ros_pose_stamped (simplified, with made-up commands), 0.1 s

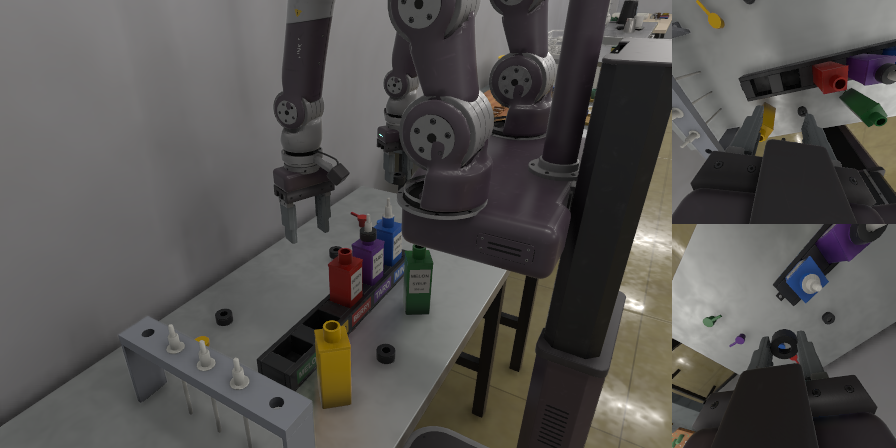R 322 -189 238, 1 0 -100, 57 82 0, 37. L 308 197 271, 0 -1 -100, -39 -92 1, 56. Base. Camera -177 809 688, 50 -73 -46, -83 -55 -3
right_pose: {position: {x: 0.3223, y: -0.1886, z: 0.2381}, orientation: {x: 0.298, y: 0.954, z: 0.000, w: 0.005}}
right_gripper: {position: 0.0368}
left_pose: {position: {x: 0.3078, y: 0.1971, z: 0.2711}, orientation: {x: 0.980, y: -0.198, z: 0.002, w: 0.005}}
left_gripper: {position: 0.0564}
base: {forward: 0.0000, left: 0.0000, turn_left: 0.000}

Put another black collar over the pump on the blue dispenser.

right_pose: {position: {x: 0.3102, y: -0.1369, z: 0.2578}, orientation: {x: 0.194, y: 0.981, z: 0.005, w: 0.004}}
right_gripper: {position: 0.0012}
left_pose: {position: {x: 0.3003, y: 0.2522, z: 0.2743}, orientation: {x: 0.988, y: -0.156, z: 0.001, w: 0.000}}
base: {forward: -0.0002, left: -0.0001, turn_left: 0.000}
